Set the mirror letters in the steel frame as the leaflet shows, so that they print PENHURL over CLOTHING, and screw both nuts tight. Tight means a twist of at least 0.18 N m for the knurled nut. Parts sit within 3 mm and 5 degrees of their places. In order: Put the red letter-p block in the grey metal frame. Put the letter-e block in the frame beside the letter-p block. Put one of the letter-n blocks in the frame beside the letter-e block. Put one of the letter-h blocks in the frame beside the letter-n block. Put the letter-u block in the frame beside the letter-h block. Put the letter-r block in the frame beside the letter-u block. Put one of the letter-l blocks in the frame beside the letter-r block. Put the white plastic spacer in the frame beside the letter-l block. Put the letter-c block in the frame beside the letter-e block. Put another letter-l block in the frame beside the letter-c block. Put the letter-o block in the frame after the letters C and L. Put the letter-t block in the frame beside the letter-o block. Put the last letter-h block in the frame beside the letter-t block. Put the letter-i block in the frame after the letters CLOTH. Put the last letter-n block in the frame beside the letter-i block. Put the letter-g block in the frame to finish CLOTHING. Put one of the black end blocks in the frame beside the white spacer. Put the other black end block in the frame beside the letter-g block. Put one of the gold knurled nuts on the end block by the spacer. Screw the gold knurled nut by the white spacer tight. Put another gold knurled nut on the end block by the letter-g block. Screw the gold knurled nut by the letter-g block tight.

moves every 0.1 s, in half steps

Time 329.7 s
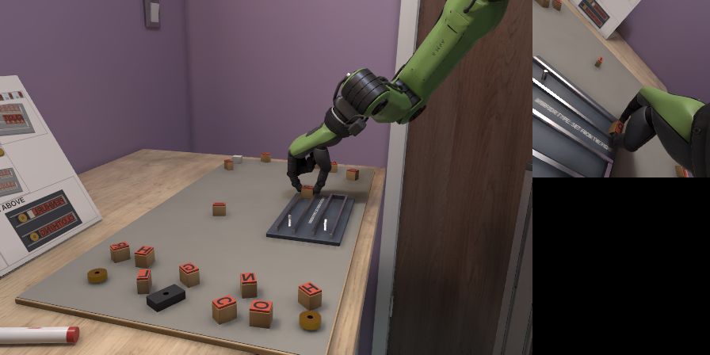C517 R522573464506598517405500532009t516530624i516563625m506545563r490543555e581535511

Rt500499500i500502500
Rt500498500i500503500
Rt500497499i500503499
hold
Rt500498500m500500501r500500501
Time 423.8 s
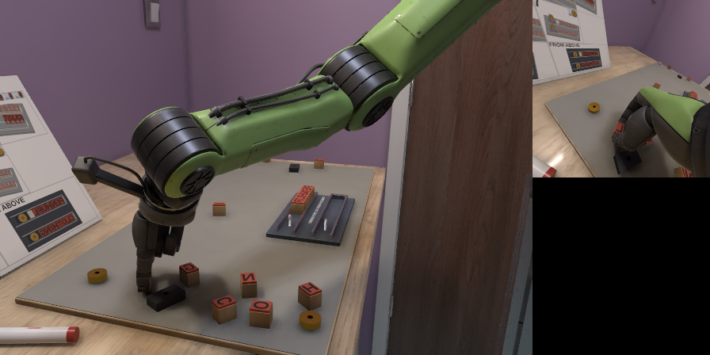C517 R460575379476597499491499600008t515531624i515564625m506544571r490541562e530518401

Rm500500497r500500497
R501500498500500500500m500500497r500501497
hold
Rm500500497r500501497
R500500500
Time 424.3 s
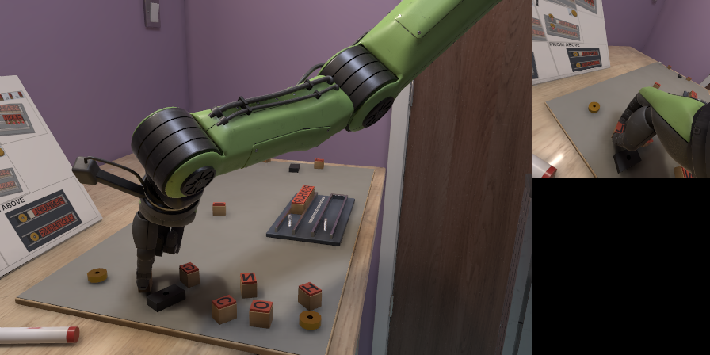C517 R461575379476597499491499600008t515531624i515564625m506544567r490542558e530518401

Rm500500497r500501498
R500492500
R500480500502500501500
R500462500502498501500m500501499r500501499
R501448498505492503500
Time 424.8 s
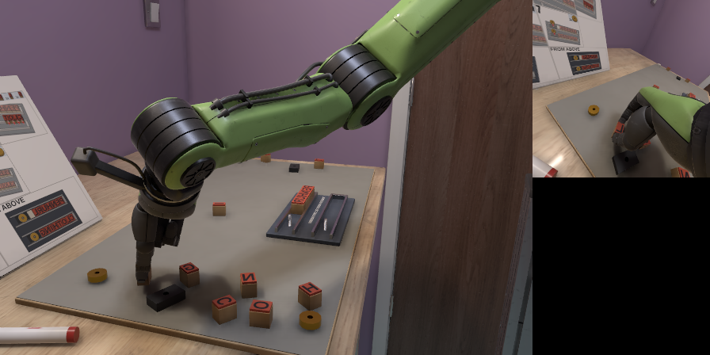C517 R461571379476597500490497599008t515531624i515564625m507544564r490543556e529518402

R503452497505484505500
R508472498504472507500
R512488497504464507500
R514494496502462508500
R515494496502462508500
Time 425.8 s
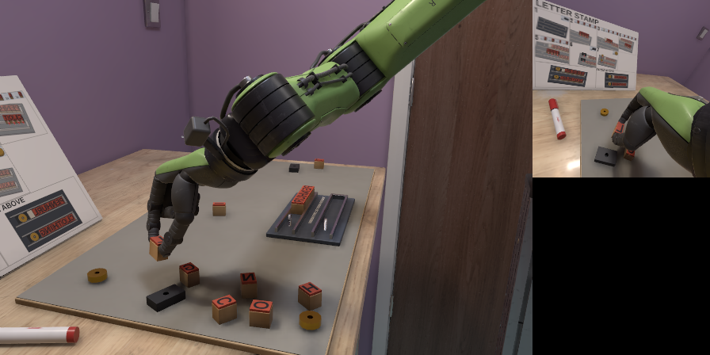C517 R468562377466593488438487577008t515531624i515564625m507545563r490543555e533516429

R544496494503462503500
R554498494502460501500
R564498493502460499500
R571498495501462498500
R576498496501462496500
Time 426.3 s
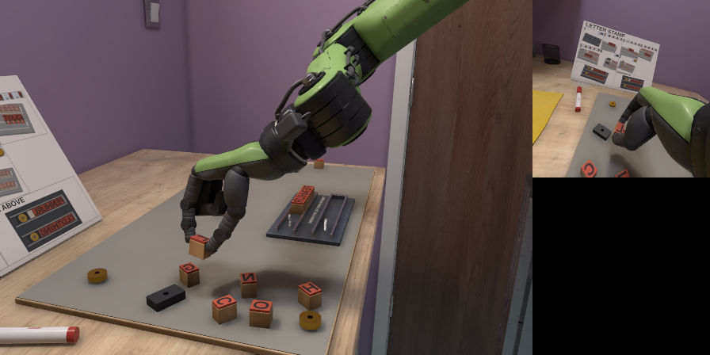C517 R482561375470593479415484551008t515531624i515564625m507545563r490543555e534508444

R578500498502462493500
R576502496504462491500
R570506498504462491500
R564508498504462491500
R559512497505462488500
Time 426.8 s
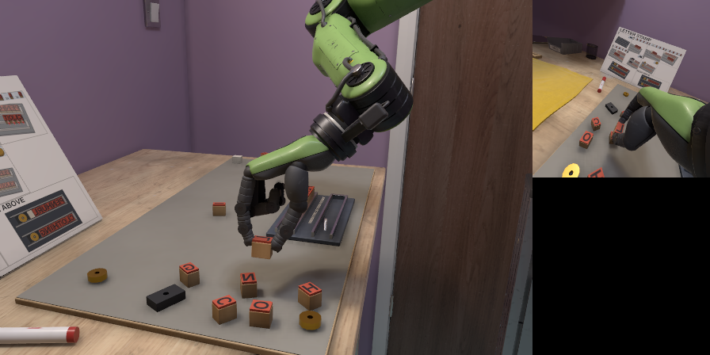C517 R501561375484595474402489519008t515531624i515564625m507545563r490543555e531494453

R551512497505466488500
R539512500504472491500
R527508501502482493500
hold
R504502501502498499500
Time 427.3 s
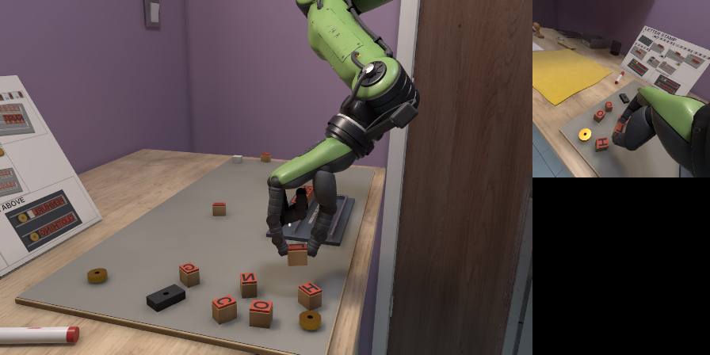C517 R510563375496597475400495498008t515531624i515564625m507545563r490543555e527486453

hold
hold
Rt501519494
B500500505
B500500520
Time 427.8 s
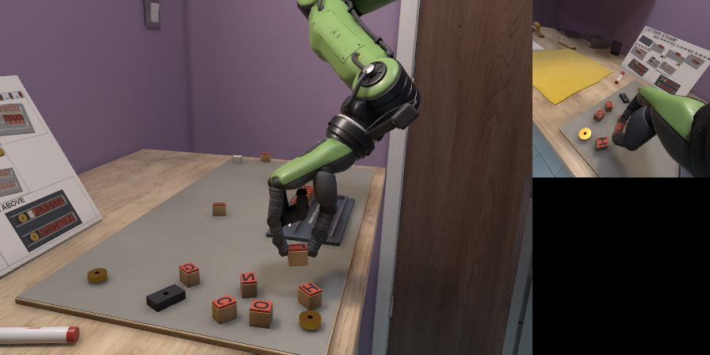C517 R510563374496597475400495498008t514531624i515564625m507545563r490543555e528486453

R501500498 B500500538
B500500551
B500500551
R501500498500498500500 B500500541
R501500502 B500500522
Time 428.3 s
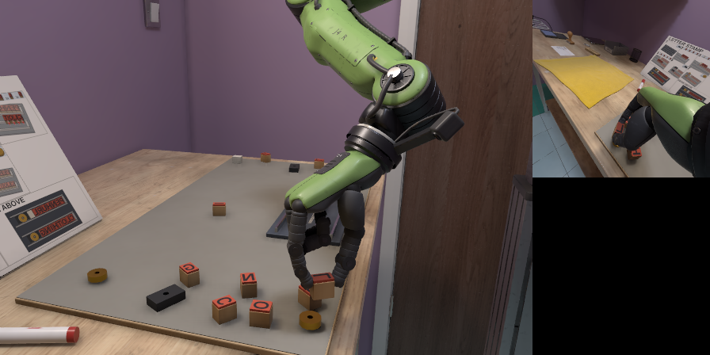C517 R516564355500597475402495482008t514531624i515564625m507545563r490543555e522487436

B493500506
R499500504 B478500498
B462500498
R503496510498502501500 B453500498
B453500498
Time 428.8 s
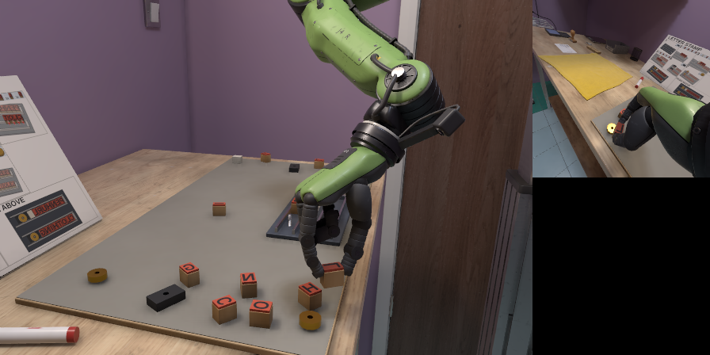C517 R520564366500597475402496481008t514531624i515564625m507545563r490543555e524486447

B461500499
B477500500
B493500496
B501500484
B501500468
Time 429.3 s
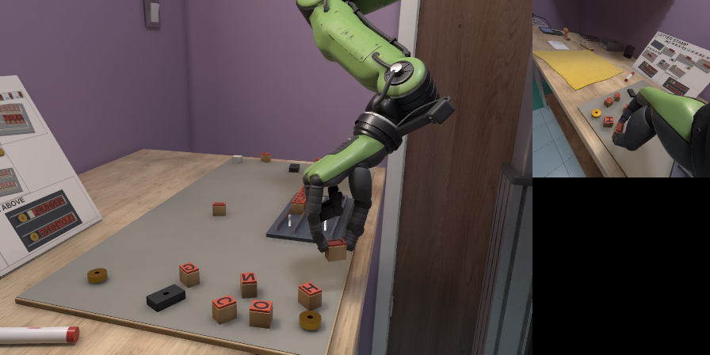C517 R522564378500597475402495483008t514531624i515564625m507545563r490543555e528487460

R501498504 B500500453
B500500440
R502498506 B500500431
R500500500 B500500426
R499500498 B500500425
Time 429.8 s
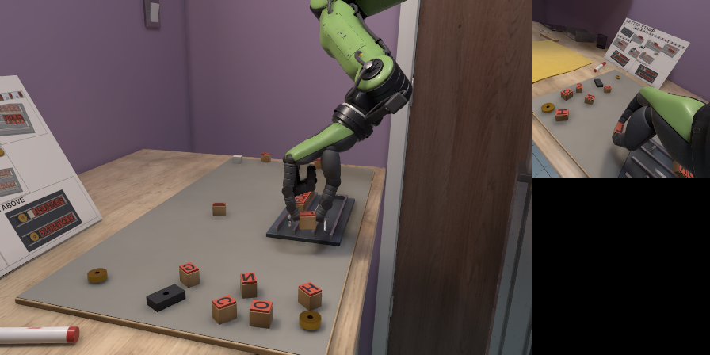C517 R515563406494597476400495505008t514531624i515564625m507545563r490543555e537485483

B500500429
B500500436
B500500447
B500500460
R499500496 B500500476
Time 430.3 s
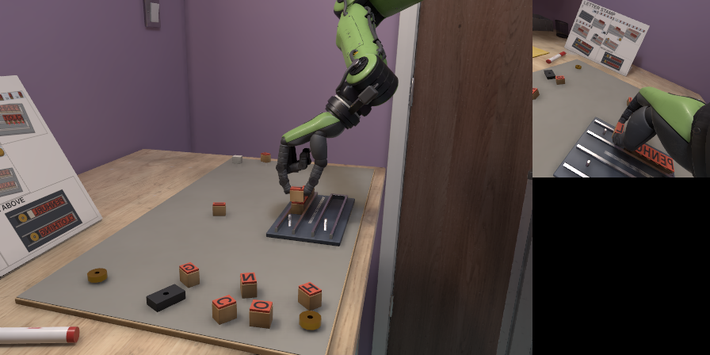C517 R514563434489597477403496526008t514531624i515564625m507545563r490543555e552485504

hold
R501500496
R501500498
Rt503519494
hold
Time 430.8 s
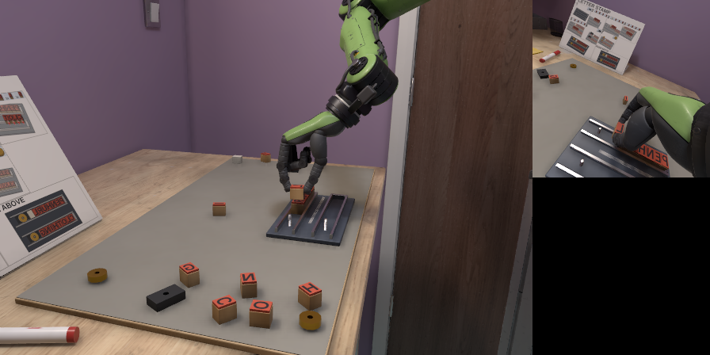C517 R514563436489597478404495527008t514531624i515564625m507545563r490543555e554486506

hold
R501512504501500498500
R502522508
R502524508501500498500
R502520506501500498500
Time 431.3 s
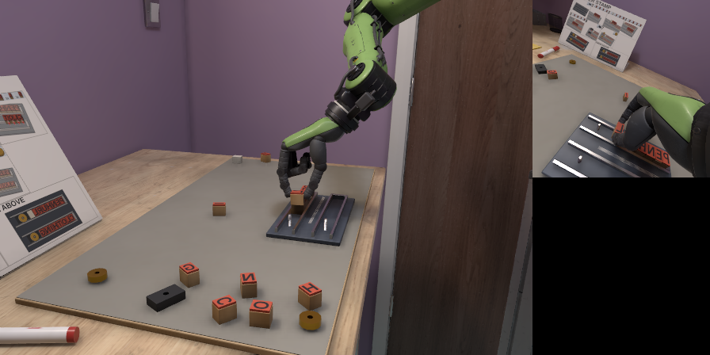C517 R515567437491597478404497527008t515531624i515564625m507545563r490543555e558490506

R501514502
R498506501
R500502500
hold
hold
hold
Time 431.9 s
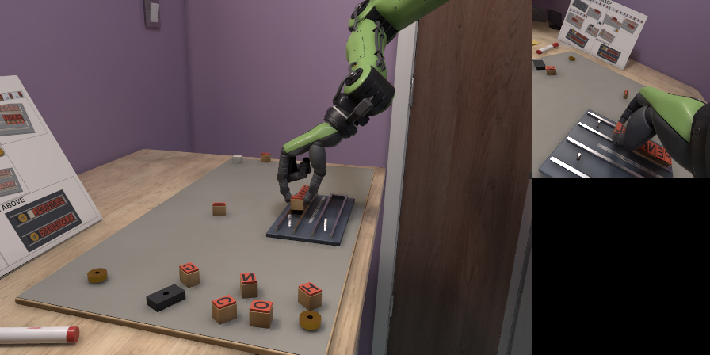C517 R515569437491597479404497527008t515531624i515564625m507545563r490543555e560493506

hold
R498500501498504501500
R497502503498506501500
R497506503
R499508502
R501508502
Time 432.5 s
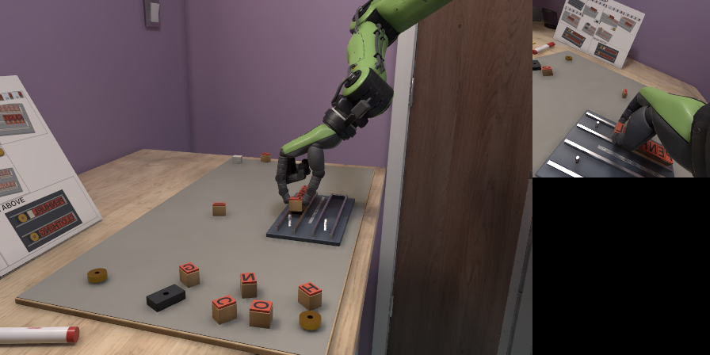C517 R514570438491597478405498530008t515531624i515564625m507545563r490543555e561494506

R500510500499500498500
R500512500
R500512500
R501508502
R501506504
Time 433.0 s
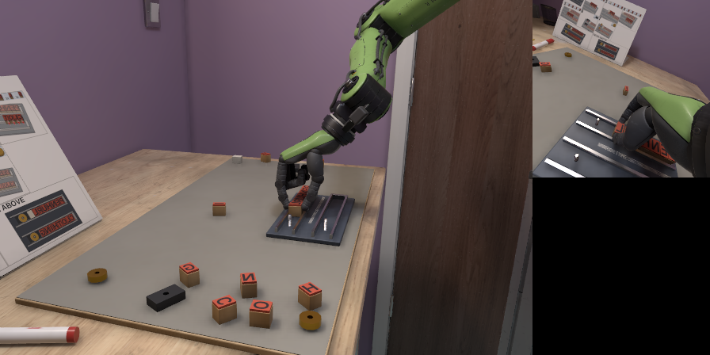C517 R514573438492597478405499530008t515531624i515564625m507545563r490543555e564497506

hold
R503500503500500500500
hold
hold
hold
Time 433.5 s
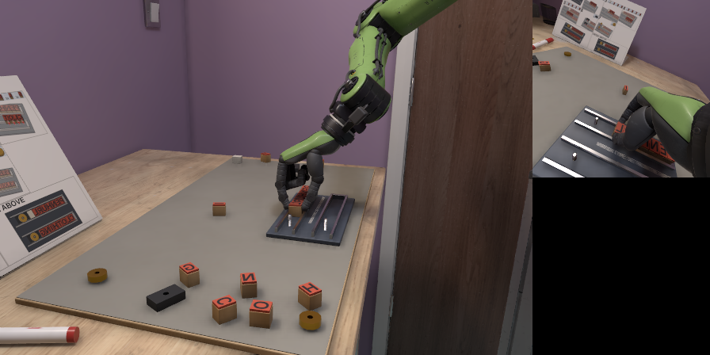C517 R514573439492597478405499530008t515531624i515564625m507545563r490543555e563496506

hold
hold
R502500501
Rt501519494i504479492
hold
hold
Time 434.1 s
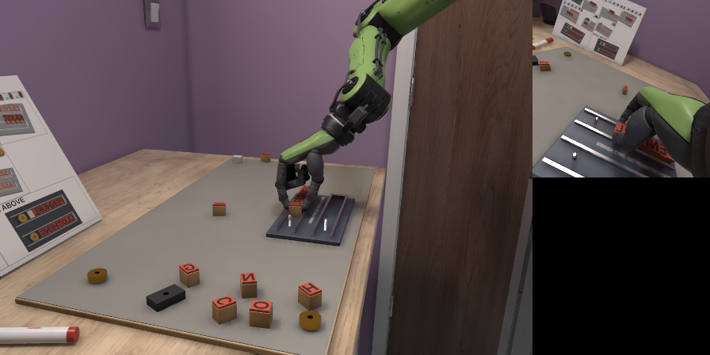C517 R514573439492597478405499530008t515531624i516564625m507545563r490543555e563496507

Rt500510497i501489497
Rt500501500i499500500
Rt500499500i499502500
Rt500497500i500503500
Rt500496500i500503500
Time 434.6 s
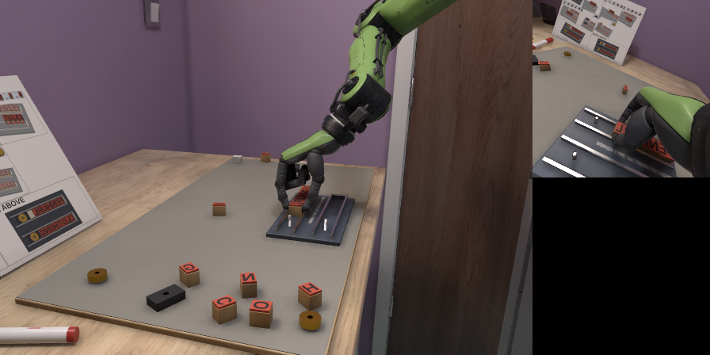C517 R514573439492597478405499530012t515529625i515567626m507545563r490543555e563496507

Rt500494500i500505500m500499503r500499502
Ri500503500m500500506r500499505
Rm500500506r500499505
Rt500499500m500500506r500499505
Rm500499505r500499505
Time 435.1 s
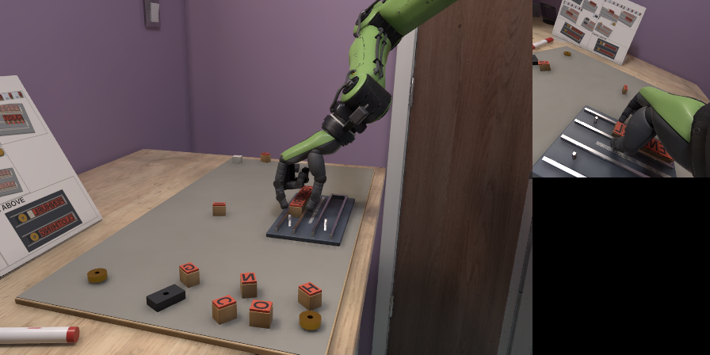C517 R514573439492597478405499530019t515523625i515571626m507544569r490542560e563496507

R500494500r500499504
R499480498501500502500m500500502r500499503
R488468493499496504500m500500502r500499502
R463462485496492507500
R435462482494486510500
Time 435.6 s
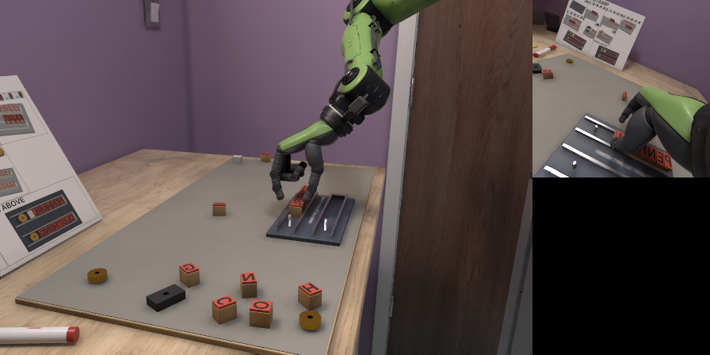C517 R511567437490597476404496527019t515523625i515571626m507543574r490540566e555487506

R411468484496480509500
R396474497502478508500
R392484514510482508500
R398490536517488508500
R407496554521494509500
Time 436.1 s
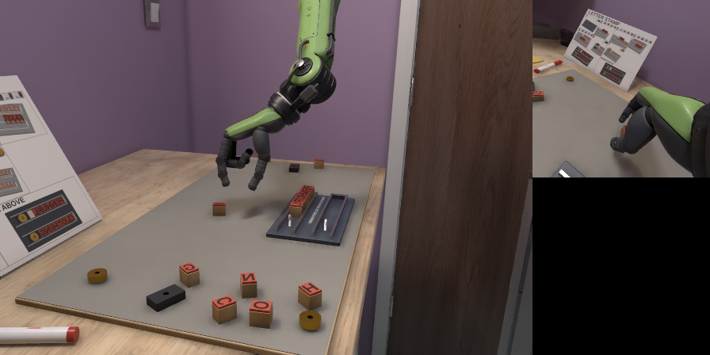C517 R486562439486597479401488511019t515523625i515571626m507543574r490540566e534464493

R415500568523498510500
R421502575525500510500
R425502582523502508500
R430498585520502505500
R440500593517504502500
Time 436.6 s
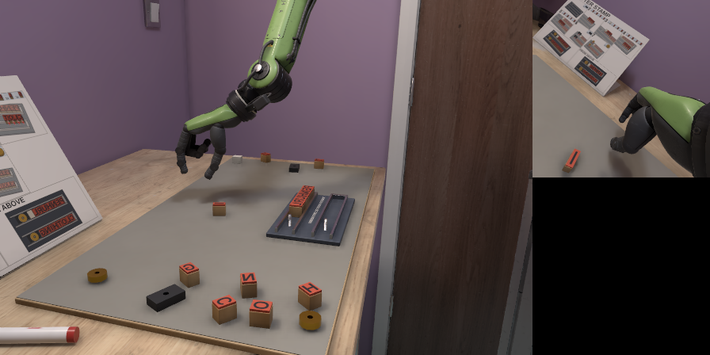C517 R465562459479598498402480508019t515523625i515571626m507543574r490540566e529459486

R447498597513506501500
R455498603508508498500
R465498609505508495500
R478500611500508492500
R491500612495508489500
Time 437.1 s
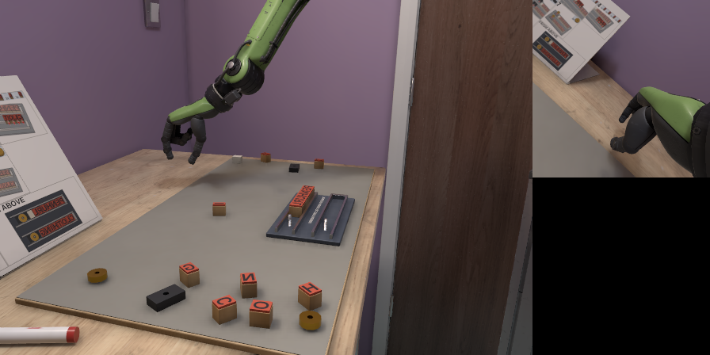C517 R454562486483598504402482512019t515523625i515571626m507543574r490540566e531462489

R506500614493508488500
R518498613490508486500
R531500610488506485500
R542498605486504485500
R554498602486502487500
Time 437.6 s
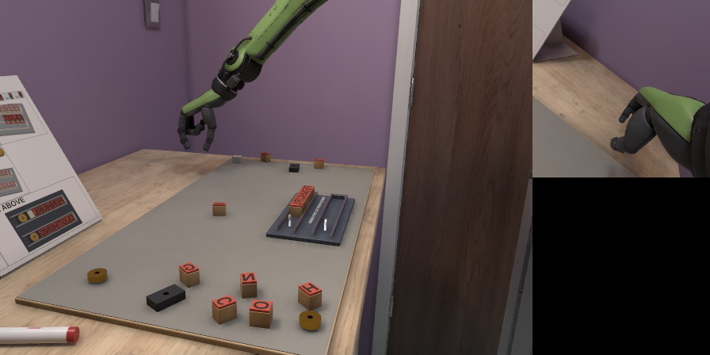C517 R460562515496600495402497519019t515523625i515571626m507543574r490540566e539468498

R561496598489500489500
R568494594491498488500
R571494589491498490500
R571496580494498491500
R568502567496500493500
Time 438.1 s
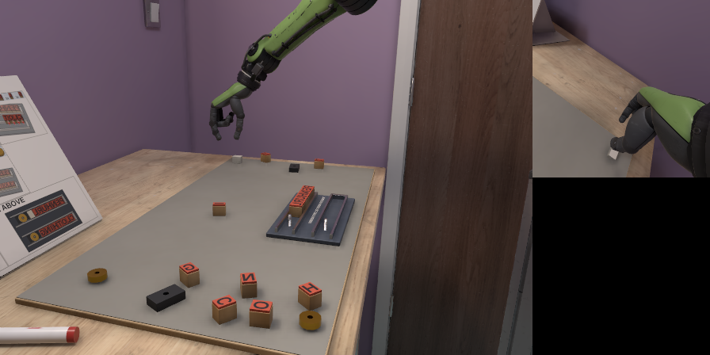C517 R477561538505599486402507517019t515523625i515571626m507543574r490540566e549475505

R552510546501502496500
R528520521503506497500
R509522502504506499500
R501518498504504501500
R499510498
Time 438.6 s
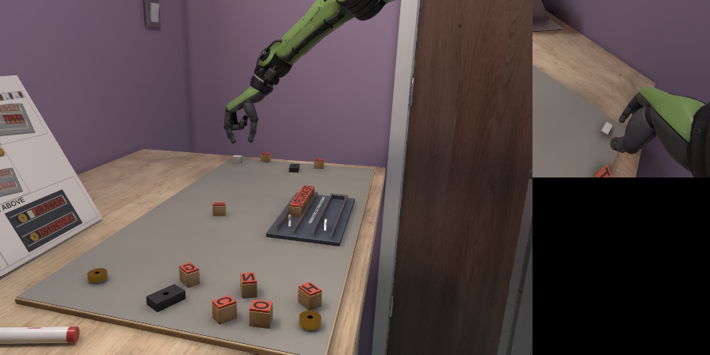C517 R484565544506599488403509521019t515523625i515571626m507543574r490540566e552477507

hold
hold
hold
hold
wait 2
R494510491502506501500
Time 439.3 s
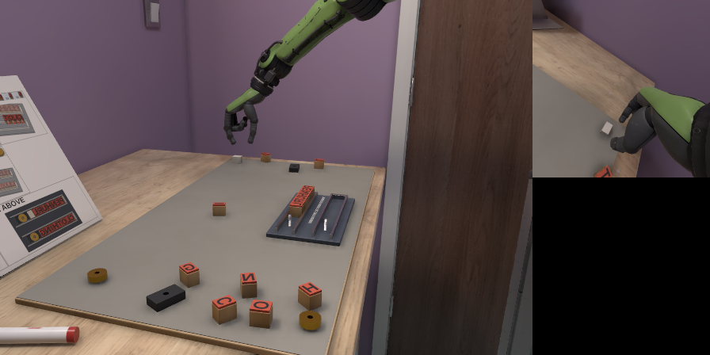C517 R484565544506599488403508521019t515523625i515571626m507543574r490540566e553477507

R487520483507508502500
R486528479510506506500
R490530484510504508500
R496528493507502511500
R499524498505500511500t500505500i500495500
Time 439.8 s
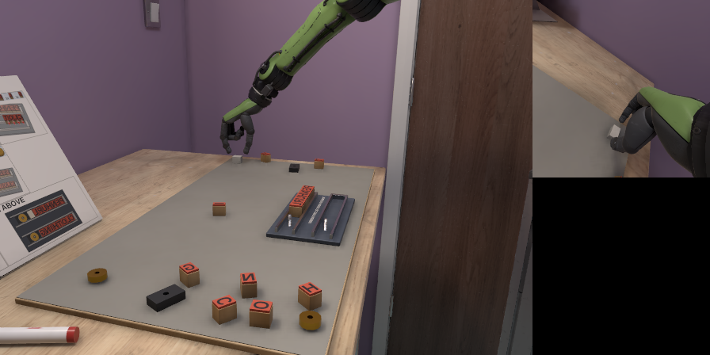C517 R481572540500600495404501526019t515523625i515571626m507543574r490540566e553479507

R502520499505500509500t500506500
R501516498i500494500
R501508498501500502500t500505500i500494500
Rt500505500i500494500
R500500500t500503499i500496499
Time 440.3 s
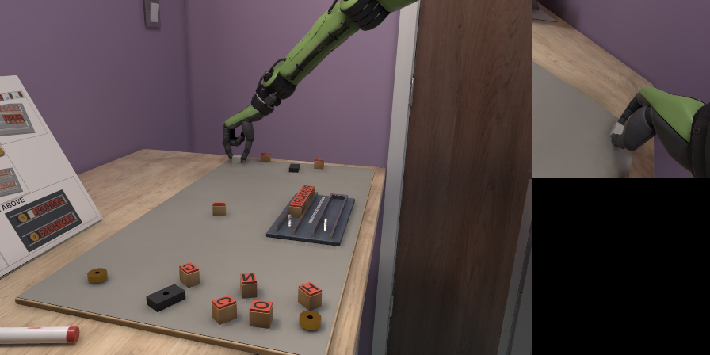C517 R481575540496600497404497526010t515529625i515565626m507543574r490540566e555482508

Rt501511496i502489496m500500498r500500498
Rt502518494i503482493m500500497r500500497
R500500500t502520493i503481493
Rt502520493i503481493m500500497r500500497
Rm500500497r500500497
